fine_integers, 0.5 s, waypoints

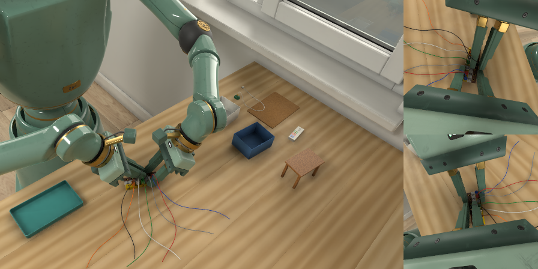R 539 -78 28, 29 58 -76, 89 -46 -1, 8. L 560 -60 17, -28 -51 -81, -88 47 0, 29. Camera 938 -432 712, -40 58 -71, 75 65 12
53933,-7834,2823,-22613,-13725,-8186,810,55957,-5956,1697,13220,-22115,4167,2880

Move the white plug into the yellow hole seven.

53373,-8909,3653,-22627,-13726,-8192,941,55937,-5922,755,13260,-22183,4069,50
